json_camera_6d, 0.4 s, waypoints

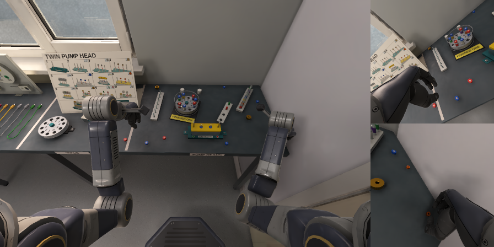R 420 66 731, 0 62 79, 87 -38 30, 11, tips 18 28 106, 17 65 108, 7 43 74, -10 40 66, -21 39 60. L -206 -2 638, 0 62 78, 0 78 -62, 14, tips 15 -32 125, 24 -61 126, 6 -62 126, -10 -40 66, -21 -39 59. Base. Head 0 52. Camera 636, 0 -61 -79
{"right": {"position": [0.420, 0.066, 0.731], "rotation": [-0.486, -0.688, 0.538, 0.874, -0.382, 0.300], "gripper": 0.011, "thumb": [0.018, 0.028, 0.106], "index": [0.017, 0.065, 0.108], "middle": [0.007, 0.043, 0.074], "ring": [-0.010, 0.040, 0.066], "little": [-0.021, 0.039, 0.060]}, "left": {"position": [-0.206, -0.002, 0.638], "rotation": [1.000, 0.001, -0.002, -0.002, 0.785, -0.620], "gripper": 0.014, "thumb": [0.015, -0.032, 0.125], "index": [0.024, -0.061, 0.126], "middle": [0.006, -0.062, 0.126], "ring": [-0.010, -0.040, 0.066], "little": [-0.021, -0.039, 0.059]}, "base": [0.000, 0.000, 0.000], "head": [0.001, 0.907]}

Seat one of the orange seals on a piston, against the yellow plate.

{"right": {"position": [0.420, 0.077, 0.745], "rotation": [-0.486, -0.688, 0.538, 0.874, -0.382, 0.300], "gripper": 0.011, "thumb": [0.018, 0.028, 0.106], "index": [0.017, 0.065, 0.108], "middle": [0.007, 0.043, 0.075], "ring": [-0.010, 0.040, 0.066], "little": [-0.021, 0.040, 0.059]}, "left": {"position": [-0.206, -0.002, 0.638], "rotation": [1.000, 0.001, -0.003, -0.002, 0.785, -0.620], "gripper": 0.014, "thumb": [0.015, -0.033, 0.125], "index": [0.024, -0.062, 0.126], "middle": [0.006, -0.061, 0.126], "ring": [-0.010, -0.040, 0.066], "little": [-0.021, -0.039, 0.059]}, "base": [0.000, 0.000, 0.000], "head": [0.002, 0.907]}
